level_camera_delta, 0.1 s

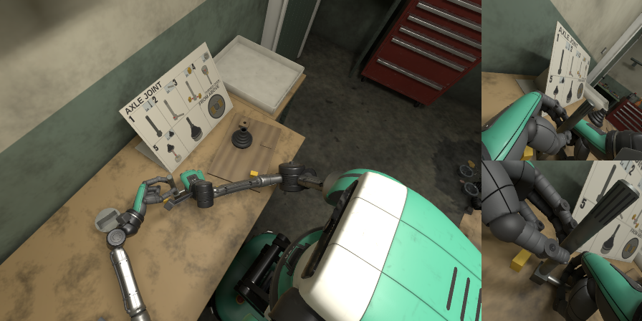R -116 862 319, -7 100 -1, -44 -2 90, 1, tips 18 35 106, 19 57 107, 6 45 63, -10 42 56, -22 42 51. L -163 767 294, 84 29 45, 46 3 -89, 12, tips 15 -31 124, 24 -59 125, 6 -59 126, -10 -43 56, -22 -42 51. Base. Camera 867, 8 88 46, 100 -9 0

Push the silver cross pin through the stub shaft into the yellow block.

R499500500500500500499t501505498i500496498m500500500r500500500l501500500 L500501500500500500488t499480493i498510496m500508497r500501501l500500500 B500500500
